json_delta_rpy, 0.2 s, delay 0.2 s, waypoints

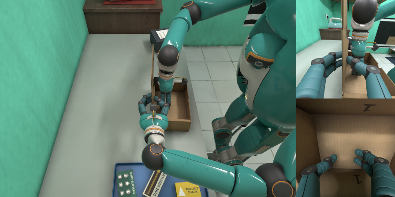R 437 10 822, 1 0 -100, -2 100 0, 42, tips 0 -30 146, 12 31 148, -12 28 147. L 487 104 941, -1 -99 -14, -100 2 -1, 3, tips 0 9 144, 12 -12 146, -12 -11 145. Base. Camera 514 585 1500, -1 -65 -76, -100 2 0

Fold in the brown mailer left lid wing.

{"right": {"position": {"x": -2.2, "y": -1.0, "z": -8.6}, "rotation": {"roll": -0.2, "pitch": 0.3, "yaw": -0.5}, "grip": 0.53, "thumb": {"thumb_x": 0.0, "thumb_y": -14.1, "thumb_z": 0.0}, "index": {"index_x": 0.0, "index_y": 14.3, "index_z": -1.0}, "middle": {"middle_x": 0.0, "middle_y": 15.2, "middle_z": -0.3}}, "left": {"position": {"x": 0.0, "y": 1.9, "z": -1.7}, "rotation": {"roll": 0.0, "pitch": 0.1, "yaw": 0.0}, "grip": 0.01, "thumb": {"thumb_x": 0.0, "thumb_y": 1.1, "thumb_z": 0.0}, "index": {"index_x": 0.0, "index_y": -1.0, "index_z": 0.1}, "middle": {"middle_x": 0.0, "middle_y": -1.0, "middle_z": 0.0}}, "base": {"forward": 0.1, "left": 0.2, "turn_left": 0.0}}
